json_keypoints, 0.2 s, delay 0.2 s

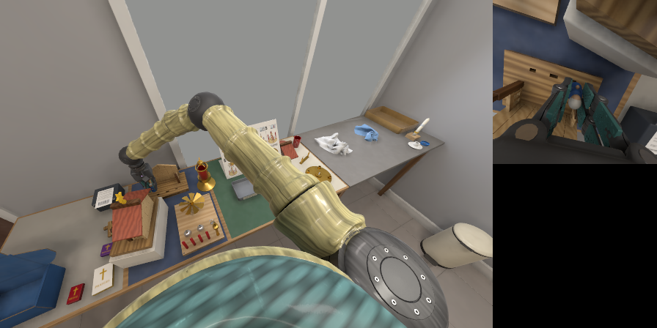R 855 137 90, 0 0 -100, 10 99 0, 21. Base. Camera 121 -40 825, 60 -35 -72, -50 -86 0
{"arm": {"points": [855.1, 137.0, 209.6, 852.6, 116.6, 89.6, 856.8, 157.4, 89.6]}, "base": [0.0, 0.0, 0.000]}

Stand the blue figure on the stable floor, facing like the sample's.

{"arm": {"points": [854.2, 134.7, 181.4, 853.9, 124.9, 61.4, 855.9, 144.8, 61.5]}}
